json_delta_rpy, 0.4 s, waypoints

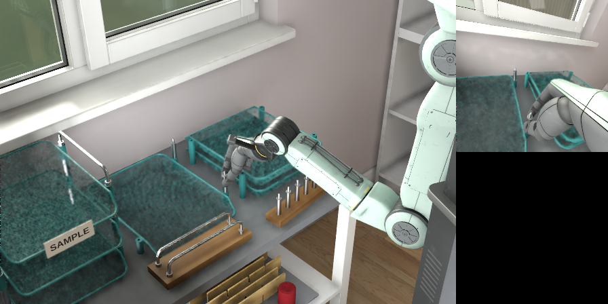R 493 312 85, 10 43 -90, 98 -21 0, 1, tips 20 42 149, 22 71 150, 8 54 76, -13 51 67. Base. Camera -743 680 1032, 79 -24 -56, -31 -95 -3

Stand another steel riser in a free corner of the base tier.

{"arm": {"position": {"x": -0.1, "y": 0.0, "z": -1.2}, "rotation": {"roll": -0.1, "pitch": 0.1, "yaw": 0.0}, "grip": 0.04, "thumb": {"thumb_x": -0.2, "thumb_y": -2.0, "thumb_z": 0.2}, "index": {"index_x": -0.2, "index_y": 2.1, "index_z": 0.2}, "middle": {"middle_x": -0.1, "middle_y": -0.9, "middle_z": 0.5}, "ring": {"ring_x": 0.0, "ring_y": -0.8, "ring_z": 0.5}}, "base": {"forward": -0.1, "left": 0.0, "turn_left": 0.0}}
